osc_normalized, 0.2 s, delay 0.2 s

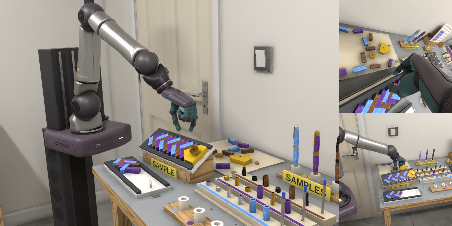R 547 21 996, -1 0 -100, 91 41 -1, 14, tips 15 27 124, 15 67 126, 6 44 74, -10 40 66, -22 39 60. Base. Camera 1246 -856 1295, -64 74 -22, 76 65 -4

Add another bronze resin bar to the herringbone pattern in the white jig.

[0.047, 0.093, -0.025, 0.001, -0.001, 0.231, 0.71, 0.000, 0.000, 0.000, 0.000, 0.000, 0.000, 0.000, 0.000, 0.000, 0.000, 0.000, 0.000, 0.000, 0.000, 0.000, 0.000, 0.000, 0.000]
